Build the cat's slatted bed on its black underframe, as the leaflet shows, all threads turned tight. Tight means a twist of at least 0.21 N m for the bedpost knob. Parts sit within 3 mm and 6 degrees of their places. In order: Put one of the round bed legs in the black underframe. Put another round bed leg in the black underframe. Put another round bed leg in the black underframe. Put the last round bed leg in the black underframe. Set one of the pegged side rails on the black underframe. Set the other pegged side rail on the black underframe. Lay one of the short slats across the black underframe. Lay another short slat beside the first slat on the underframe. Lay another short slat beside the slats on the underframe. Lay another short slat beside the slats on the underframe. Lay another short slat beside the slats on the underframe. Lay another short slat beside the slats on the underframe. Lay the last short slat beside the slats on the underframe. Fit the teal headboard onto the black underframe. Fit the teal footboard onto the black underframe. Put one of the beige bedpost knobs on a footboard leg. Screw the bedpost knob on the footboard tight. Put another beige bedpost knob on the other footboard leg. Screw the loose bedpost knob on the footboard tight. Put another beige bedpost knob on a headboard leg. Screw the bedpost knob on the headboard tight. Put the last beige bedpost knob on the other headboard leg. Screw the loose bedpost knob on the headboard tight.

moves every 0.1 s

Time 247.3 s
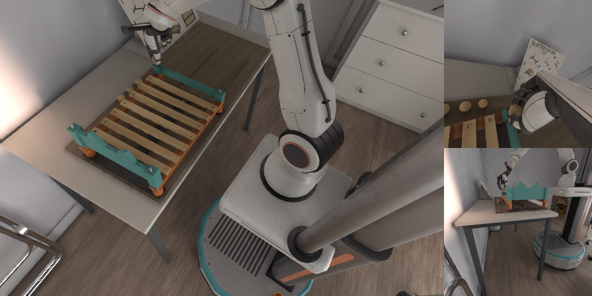C558 R449671460500600499466501594026t522542677i534588679m509589679r486557594l470555585e526549369

R500499500500523500500t501512497i499496498m499495497l501501496
R500499500500535500500t501512497m499495498r500500496
R500498501500542500500t502512497i499495499m500494498r500500496l501501496
R500498501500545499500t502514497i499494499m500493498r500500496
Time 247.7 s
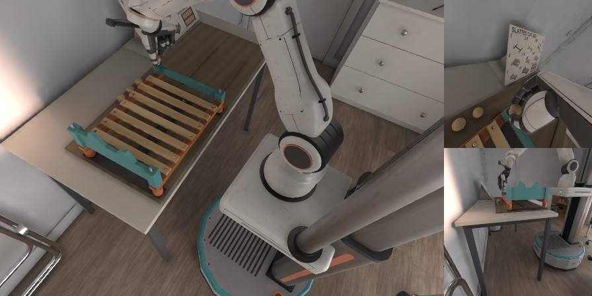C558 R449671460499600499511501599024t521543676i534588678m509589678r486557589l470556580e519553370

R500498501500545499500m500494498r500500496l500501497
R501498501500545499500i499495498r499501496l500501497
R501499501499544499500t503514496r499501496l500501497
R501499501499541499500
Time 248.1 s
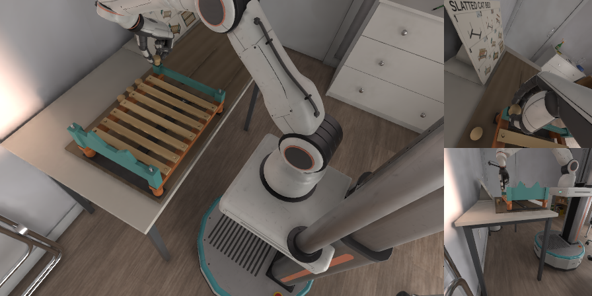C558 R449671460499600499571501571024t520543677i534587678m509588678r486558584l470558576e507567375

R501499501499538499500t502510497i499497499m500496498l500500498
R501499501499531499500t501503500i500499500m500499500r500500501l500500501
R501499501499520499500t500499500i500501500m500501500
R501499500500502500500t500499500i500501500m500501500
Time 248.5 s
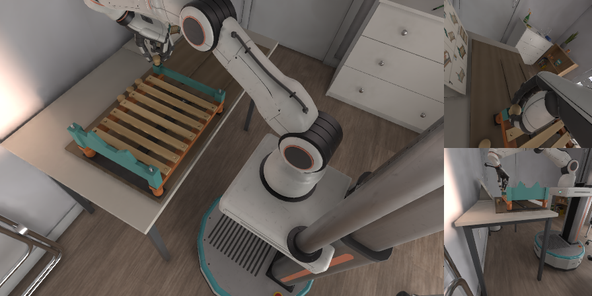C558 R449671460500600499594500534026t520542677i534588678m509590678r486558584l469558576e499583382

R501499500500486500500t501498500i500502500m500502500
R501498499500473500500t500498500i500503500m500502500
R501499499500464500500t500496500i500504500m500504500
R501498498501459501500t500496500
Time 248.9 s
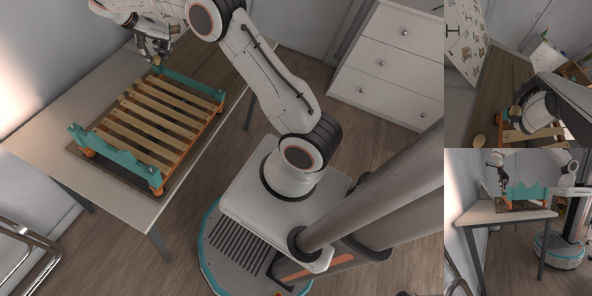C558 R449671461500600499576501565032t520539677i534591678m509592678r486558584l469558576e504571377

R501498498501458501500t500498500i500502500r500500501l501499501
R501498498501456501500t501501500r500500504l500500502
R501498499501455501500t501504500m500498500r500499510l501498508
R501498498501454501500t501507500i500496501m500494500
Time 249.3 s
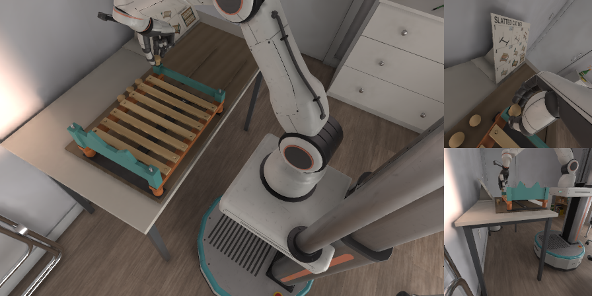C558 R449671460501600499521501598034t521538677i534593678m509594678r486557589l469557579e517556370

R501498498501454502500t500507500r500500505
R501498499501463502500t500506500i500495500m500494500
R502498500501474502500t500501499i500493499m500499499
R501498501500491501500t500503499i500497499m500498499
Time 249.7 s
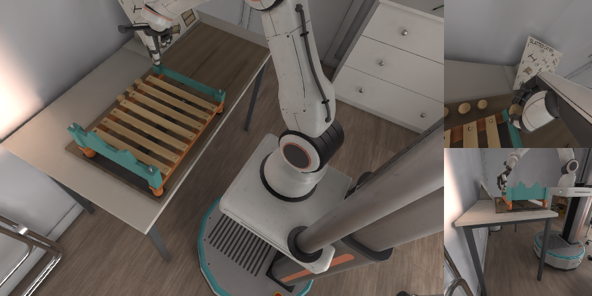C558 R449671459500600499467501594026t522542677i534588678m509590679r486557594l470556584e526550369

R501498500500507501500t500509498i499496499m500495498r500500498l500500499
R501499500500522501500t501513497i499495498m500494498r500500496l501500496
R501499500500534500500t501514497r500500496
R500499501500541499500t502514496i499494498m500493497r500500496l501501496
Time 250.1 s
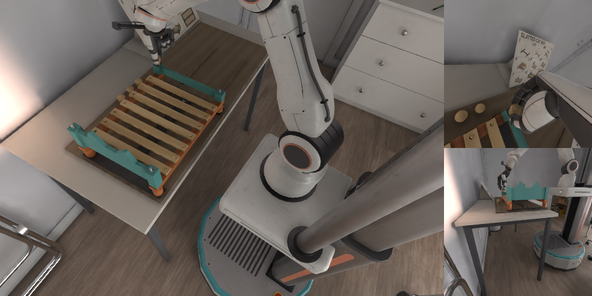C558 R449671460499600499494501600024t521543677i534587678m509589678r486557590l470556581e522551369

R500499501500544499500t502516496i498493498m500492497r500500496l501501496
R501499501500545499500i498494498r500500496
R501498501500545499500r500501496l500501497
R501498501499544499500r500501496l500501497
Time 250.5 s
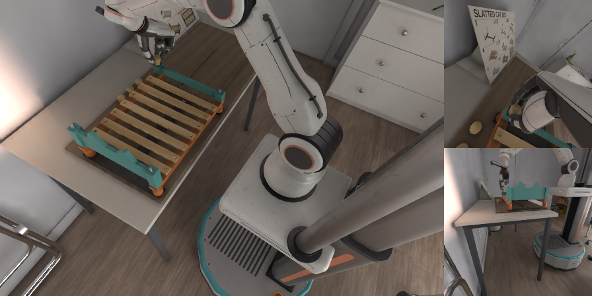C558 R449671460499600500556501583024t521543677i534587678m509588678r486557585l470557577e510562373

R501499501499542499500
R501499501499539499500t502512497i499496499m499495498r500500498l500500498
R501499501499531499500t501504499i500499499m500498499r500500501l500500501
R501499501499521500500t500499500i500501500m500501500r500500502
